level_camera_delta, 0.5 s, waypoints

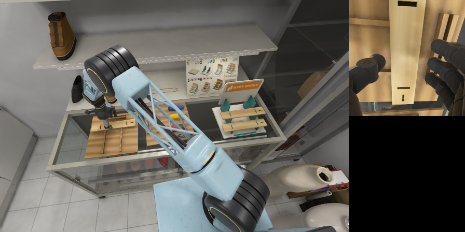R -431 891 621, -2 100 8, -17 -9 98, 66, tips 0 -46 176, 30 44 178, 0 43 178, -30 44 178. Base. Head -12 53. Camera 1870, 0 80 60, 100 0 0

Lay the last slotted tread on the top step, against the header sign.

R500544500500500500499t500500500i500501500m500500500r500500500 B500500500
